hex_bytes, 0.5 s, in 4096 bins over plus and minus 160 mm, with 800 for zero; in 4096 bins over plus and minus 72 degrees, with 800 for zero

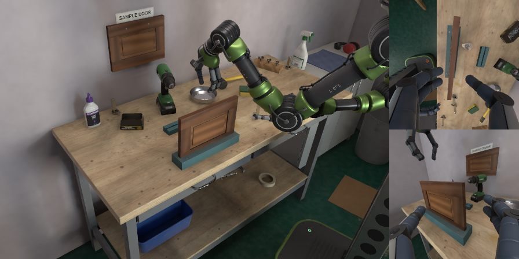R 298 756 1188, -98 1 19, 19 0 98, 109, tips 0 -64 146, 12 63 147, -12 63 147. L 70 621 1130, 0 100 6, -63 -5 78, 42, tips 0 30 145, 12 -29 147, -12 -29 147. Base. Camera 1859, 2 59 81, 100 -4 0

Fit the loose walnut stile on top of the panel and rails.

done
